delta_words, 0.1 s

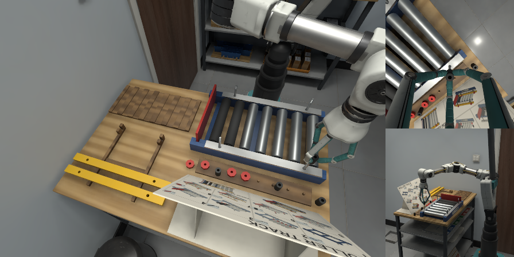R 311 549 261, 0 100 0, -3 0 -100, 14, tips 0 -13 199, 12 7 199, -12 7 199. Base. Camera 683, -6 82 57, 100 7 0

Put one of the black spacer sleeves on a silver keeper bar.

R down 15 close 14t500509497i490494496m513492494 B500500500
